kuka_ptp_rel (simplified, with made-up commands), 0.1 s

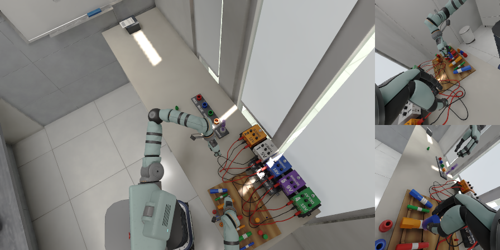R joints 91 45 -58 109 104 -76 30, 479 30 109, 0 0 -100, 27 96 0, 18, tips 13 24 104, 18 53 105, 3 55 105. L joints 63 104 -27 112 151 -81 -5, 458 300 221, 0 0 -100, -50 87 0, 20, tips 12 -23 104, 18 -55 105, 3 -56 105. Torso joints 142. Base. Camera 358 -124 1509, -1 43 -90, 99 -14 -8

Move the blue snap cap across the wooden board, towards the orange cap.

R: PTP_REL {A1 -0.06, A2 -1.11, A3 0.58, A4 -5.80, A5 1.89, A6 -0.39, A7 -5.31}
R: GRIP(2.4)
R: SET_thumb({thumb_x 0.0, thumb_y 1.0, thumb_z -1.0})
R: SET_index({index_x -0.6, index_y -1.9, index_z -0.8})
L: GRIP(20.5)
